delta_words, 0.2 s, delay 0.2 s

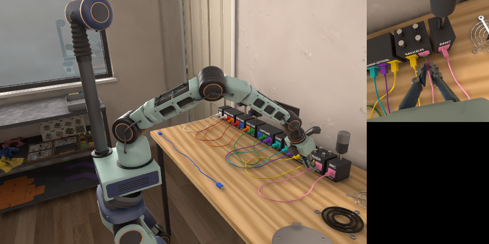R 509 632 1012, 47 86 22, 40 1 -91, 12. Base. Camera 685, -2 36 93, 100 6 0

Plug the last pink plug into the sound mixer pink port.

R right 2 down 1 away 3 tipaway 0 close 12 B500500500
